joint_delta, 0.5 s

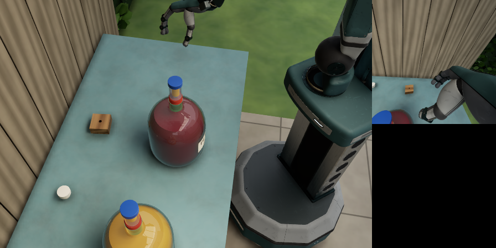R joints 39 -7 126 18 37, 448 -269 435, 38 16 -91, 38 -92 0, 65, tips 15 7 124, 24 87 125, 7 87 125. Torso joints 629. Base. Camera 822 515 1202, -27 -51 -81, -89 46 0

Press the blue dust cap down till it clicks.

done
